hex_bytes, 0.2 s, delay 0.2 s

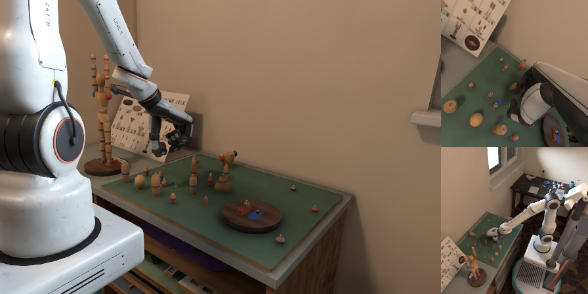R -153 311 943, 1 100 0, 64 -1 77, 2, tips 24 49 155, 25 85 156, 9 61 105, -14 57 94, -30 55 84. Base. Camera 435, 1 29 96, 100 -4 0

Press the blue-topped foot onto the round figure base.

80B7FD9228087F881EFC8800800800800800800800800800800800800800800800800800800
